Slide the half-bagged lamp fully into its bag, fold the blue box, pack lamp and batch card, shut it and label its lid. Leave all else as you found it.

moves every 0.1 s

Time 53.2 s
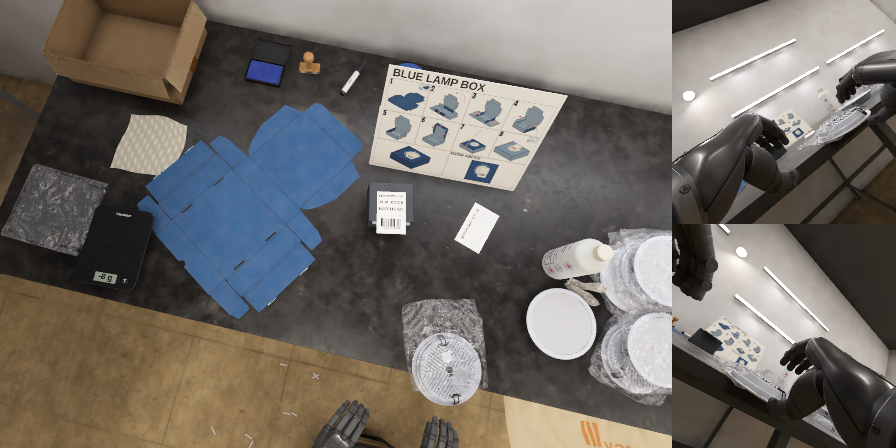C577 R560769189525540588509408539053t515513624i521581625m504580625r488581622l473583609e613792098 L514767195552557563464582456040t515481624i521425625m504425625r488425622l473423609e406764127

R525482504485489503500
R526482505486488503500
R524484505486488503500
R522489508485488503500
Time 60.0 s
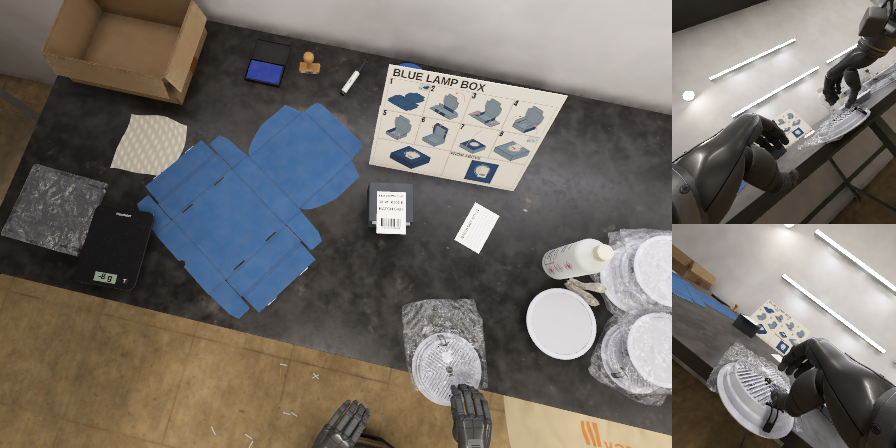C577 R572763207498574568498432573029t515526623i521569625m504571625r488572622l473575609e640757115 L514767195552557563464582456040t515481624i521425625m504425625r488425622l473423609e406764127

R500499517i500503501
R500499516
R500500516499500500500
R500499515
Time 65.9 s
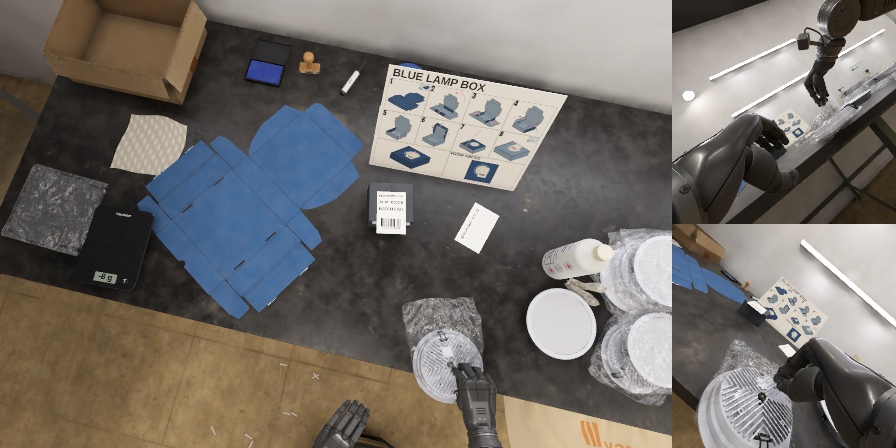C577 R572753222499590544499456590000t512543624i521548625m506552628r488547622l472549609e634742132 L514767195552557563464582456040t515481624i521425625m504425625r488425622l473423609e406764127

R500480513496501500500
R500481513496501500500
R500480513496502500500
R500479512496502500500e489481513
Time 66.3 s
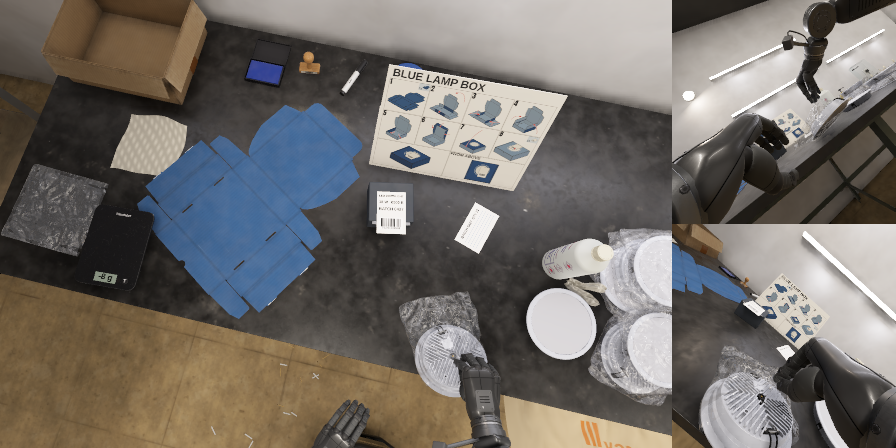C577 R572747227500592539501461592000t512543624i522548625m506552628r488547622l472549609e631737137 L514767195552557563464582456040t515481624i521425625m504425625r488425622l473423609e406764127

R500479512495502500500e489480513
R500479511495502500500
R500480511495502500500
R500480511496502500500
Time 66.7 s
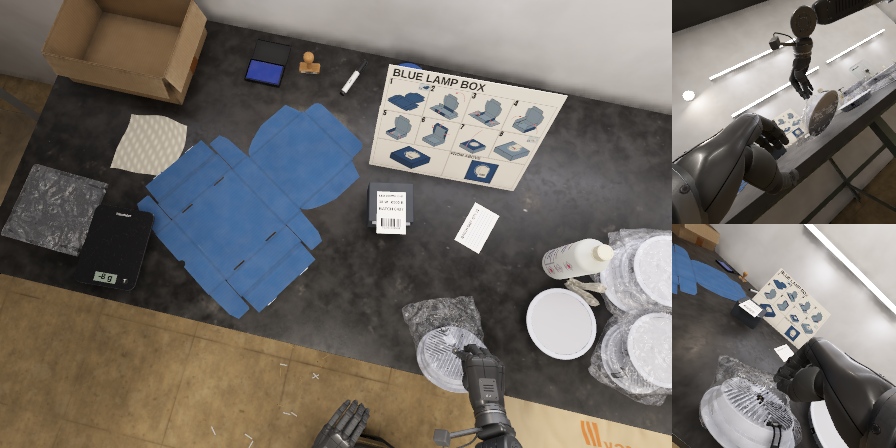C577 R571739232501595532503468595000t512543624i522548625m506552628r488547622l472549609e626729142 L514767195552557563464582456040t515481624i521425625m504425625r488425622l473423609e406764127

R500486507
hold
hold
hold
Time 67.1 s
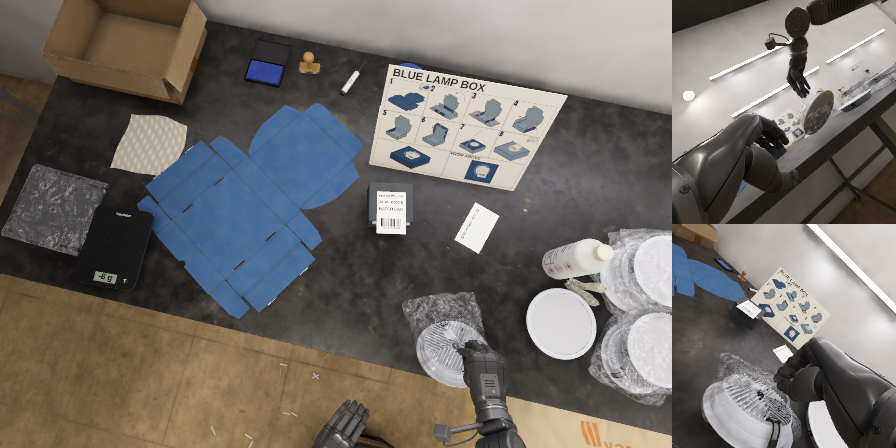C577 R571737234501595531504469595000t512543624i522548625m506552628r488547622l472549609e624727144 L514767195552557563464582456040t515481624i521425625m504425625r488425622l473423609e406764127

hold
hold
hold
hold
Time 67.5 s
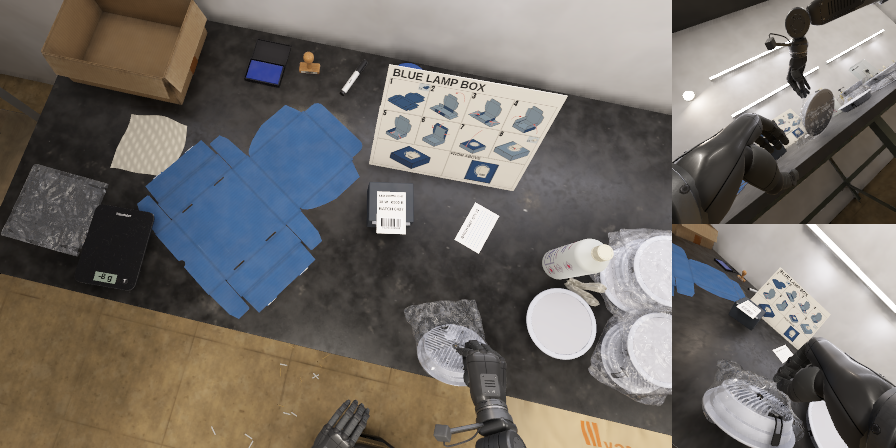C577 R571737234501595531504469595000t512543624i522548625m506552628r488547622l472549609e624727143 L514767195552557563464582456040t515481624i521425625m504425625r488425622l473423609e406764127

hold
hold
hold
hold
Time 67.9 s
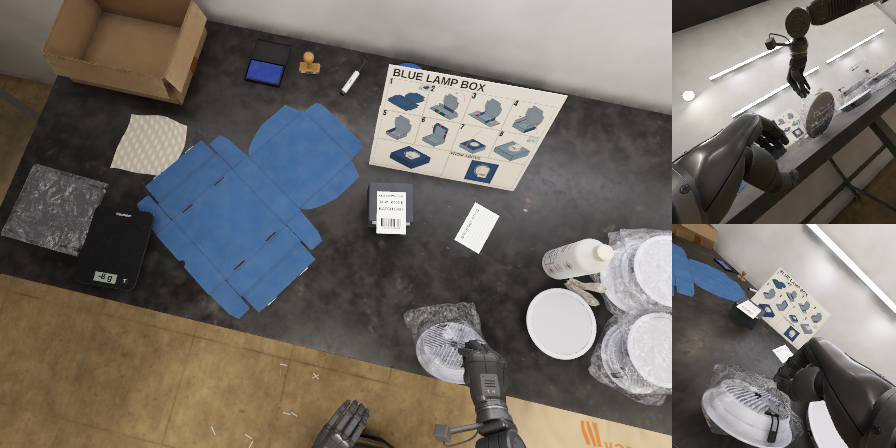C577 R571737234501595531504469595000t512543624i522548625m506552628r488547622l472549609e624727143 L514767195552557563464582456040t515481624i521425625m504425625r488425622l473423609e406764127

hold
hold
hold
hold
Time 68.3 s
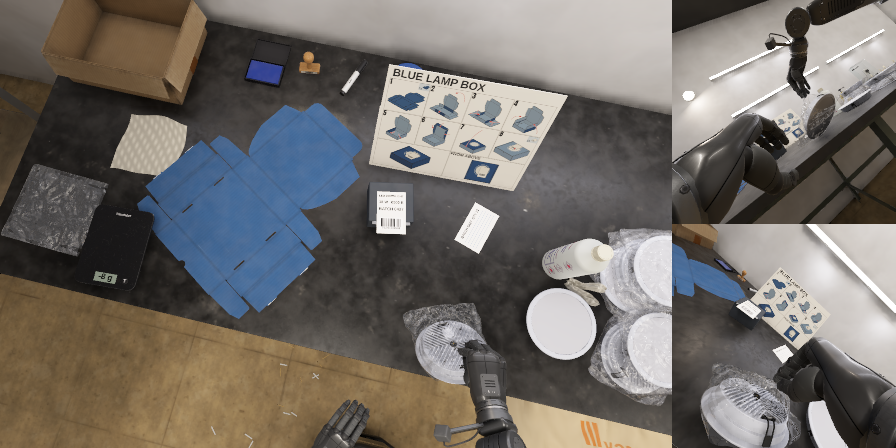C577 R571737234501595531504469595000t512543624i522548625m506552628r488547622l472549609e624727143 L514767195552557563464582456040t515481624i521425625m504425625r488425622l473423609e406764127

hold
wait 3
R503486500499502500500
R506473501498503500500
R508464502499504500500
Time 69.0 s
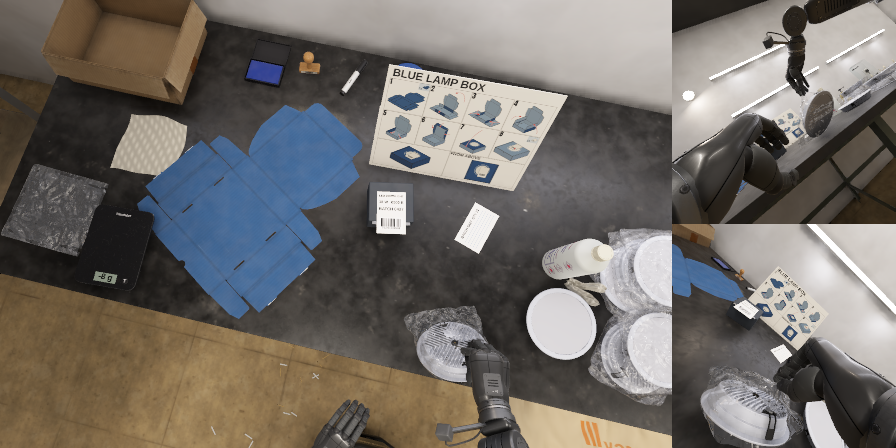C577 R572733234502595530506470595000t512543624i522548625m506552628r488547622l472549609e623724144 L514767195552557563464582456040t515481624i521425625m504425625r488425622l473423609e406764127

R508466502499504500500
R508466502498503500500
R507469505498503500500
R507488520e486487507
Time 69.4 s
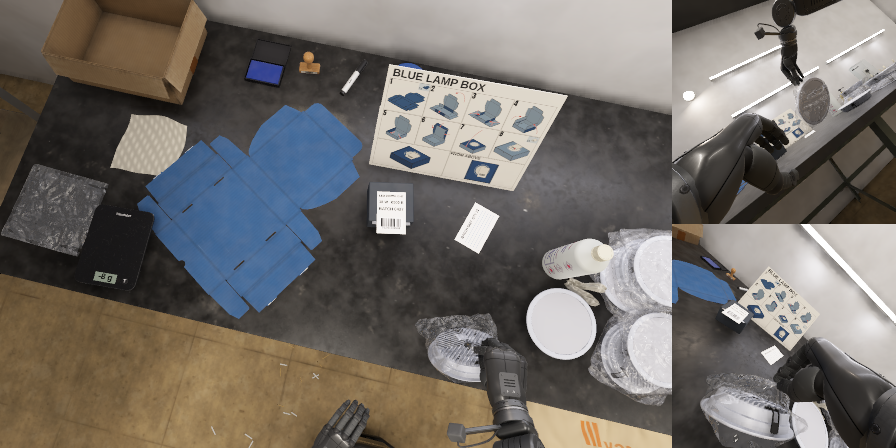C577 R575721236503596527510472596000t512543624i522548625m506552628r488547622l472549609e619716146 L514767195552557563464582456040t515481624i521425625m504425625r488425622l473423609e406764127

R504507528e484497508
R501498499e501498499
R498479465e517494490
R500487483e508498495
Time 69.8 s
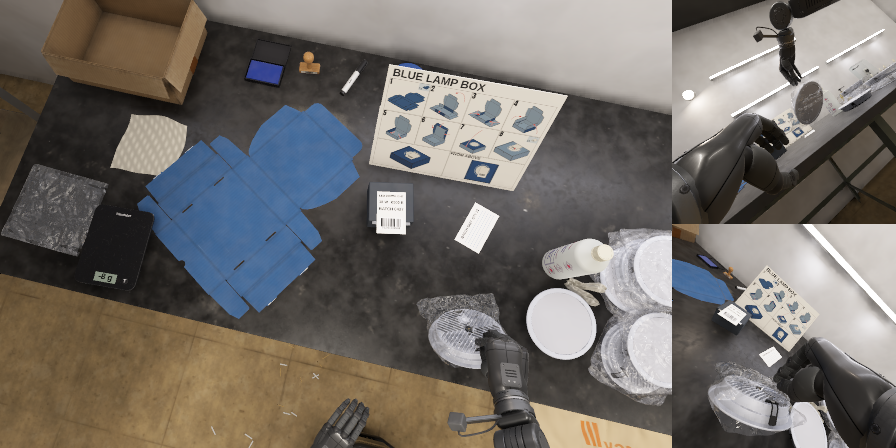C577 R576719237504596527511473596000t512543624i522548625m506552628r488547622l472549609e619714146 L514767196552557563464582455040t515481624i521425625m504425625r488425622l473423609e406764127

R504513522e487505507
R501509512e493503504
R498485475e512496493
R500488486e506497496
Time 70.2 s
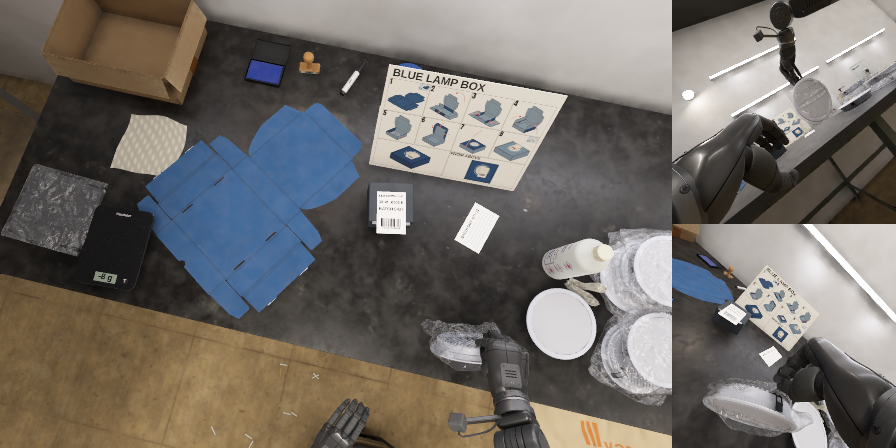C577 R576719237504596527511473596000t512543624i522548625m506552628r488547622l472549609e619714146 L514767196552558563464582455040t515481624i521425625m504425625r488425622l473423609e406764127

R504512522e487504507
R501508511
R498486475
R500488486
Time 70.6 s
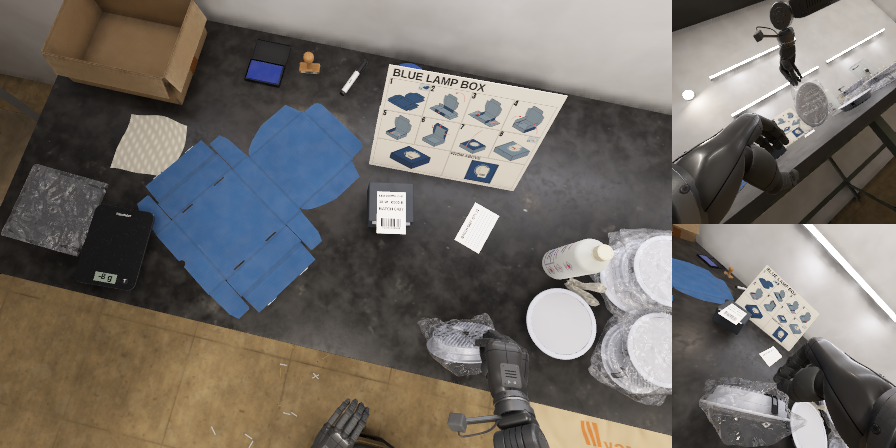C577 R576719237504596527511473596000t512543624i522548625m506552628r488547622l472549609e619715146 L514767196552558563464582455040t515481624i521425625m504425625r488425622l473423609e406764127

R504511522
R501508511
R497483472e513493492
R498477467
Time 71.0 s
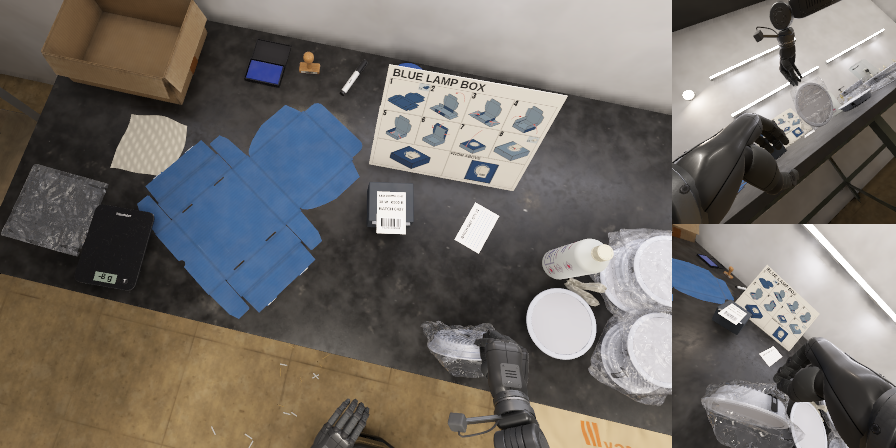C577 R576721239504596526510473596000t512543624i522548625m506552628r488547622l472549609e619715146 L514767195552558563464582455040t515481624i521425625m504425625r488425622l473423609e406764127

R501494493
R502507510
hold
hold
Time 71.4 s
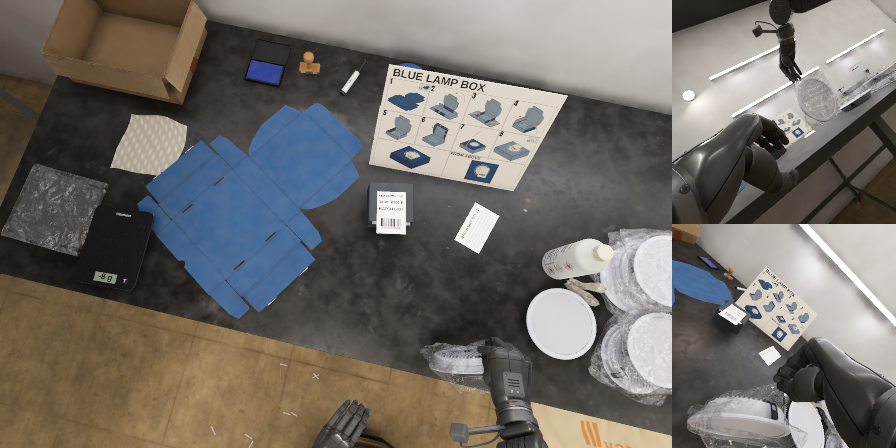C577 R576719236504596527511473596000t512543624i522548625m506552628r488547622l472549609e619714146 L514767195552557563464582455040t515481624i521425625m504425625r488425622l473423609e406764127

hold
hold
hold
hold
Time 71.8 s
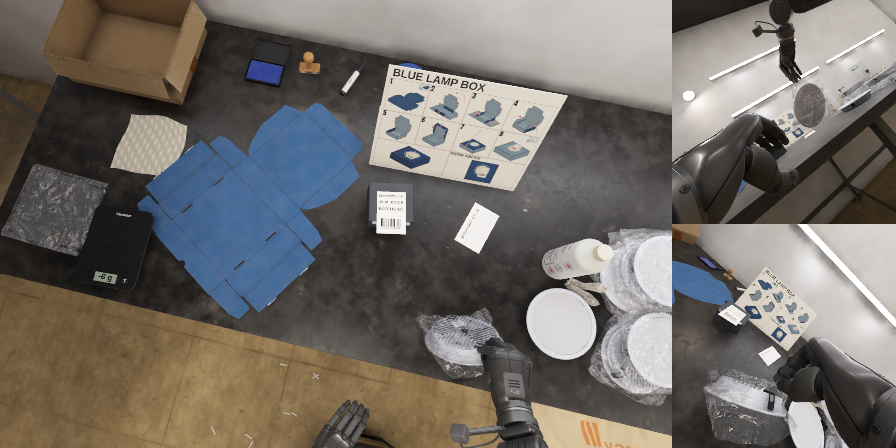C577 R576718236504596527511473596000t512543624i522548625m506552628r488547622l472549609e619714146 L514767195552557563464582456040t515481624i521425625m504425625r488425622l473423609e406763127

hold
hold
hold
hold
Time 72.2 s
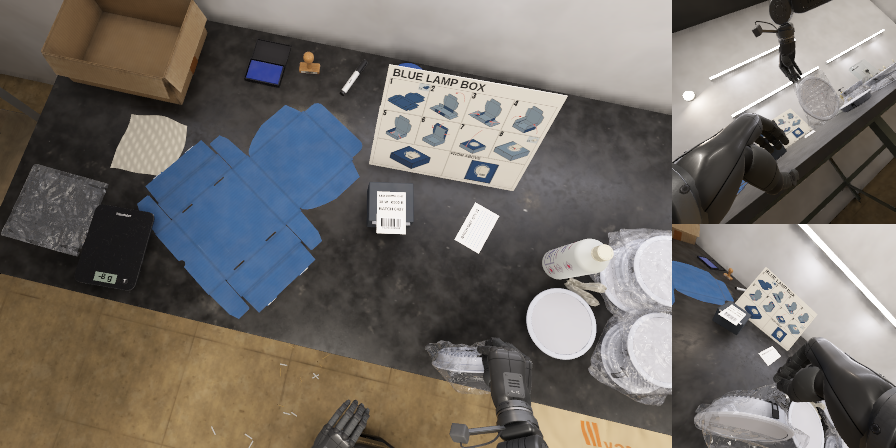C577 R576718236504596527511473596000t512543624i522548625m506552628r488547622l472549609e619714146 L514767195552557563464582456040t515481624i521425625m504425625r488425622l473423609e406763127

hold
hold
hold
hold
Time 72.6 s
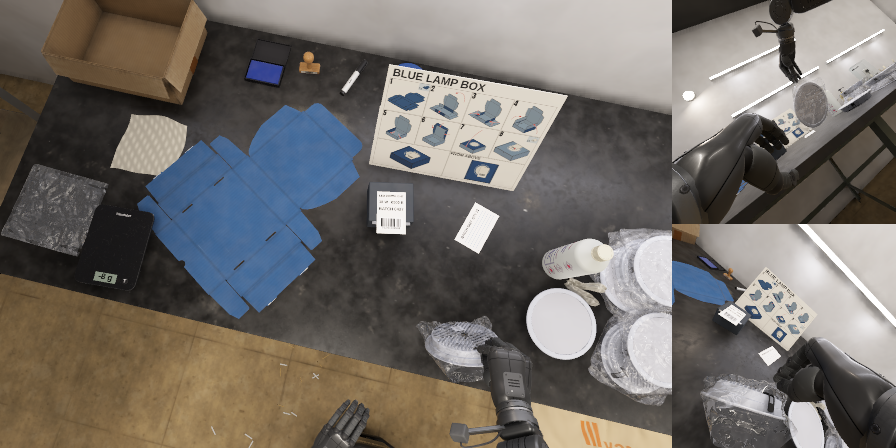C577 R576718236504596527511473596000t512543624i522548625m506552628r488547622l472549609e619714146 L514767195552557563464582456040t515481624i521425625m504425625r488425622l473423609e406764127

hold
hold
hold
hold
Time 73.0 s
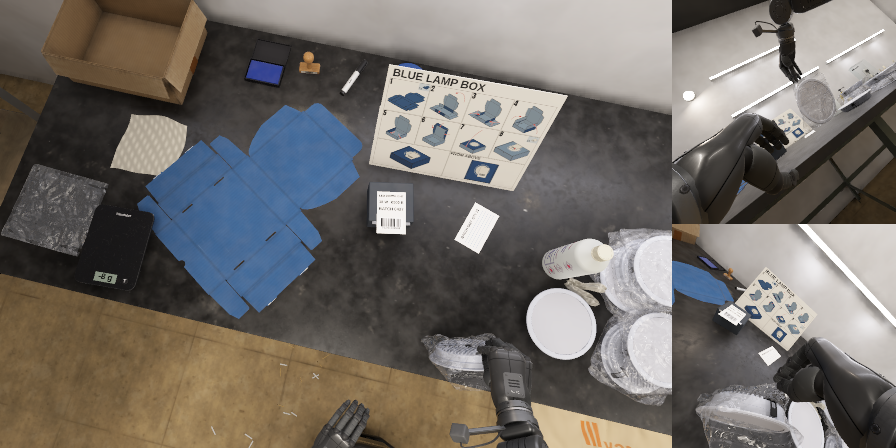C577 R576718236504596527511473596000t512543624i522548625m506552628r488547622l472549609e619714146 L514767195552557563464582456040t515481624i521425625m504425625r488425622l473423609e406763127

hold
hold
hold
hold
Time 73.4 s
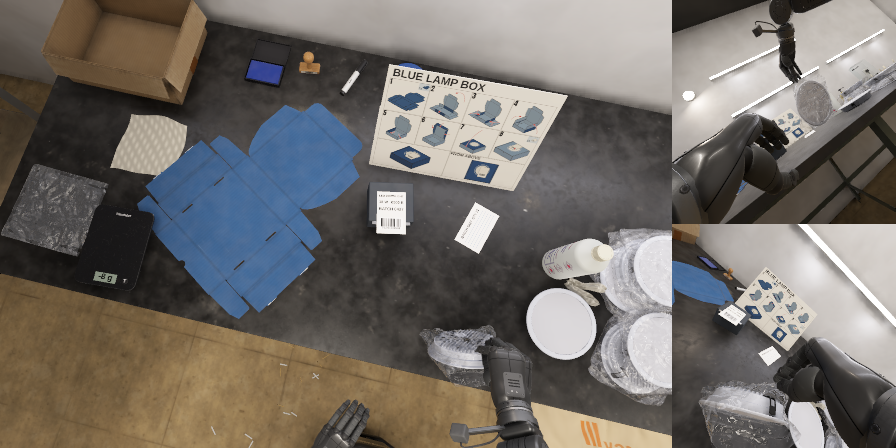C577 R576718236504596527511473596000t512543624i522548625m506552628r488547622l472549609e619714146 L514767195552557563464582456040t515481624i521425625m504425625r488425622l473423609e406764127

hold
hold
hold
hold
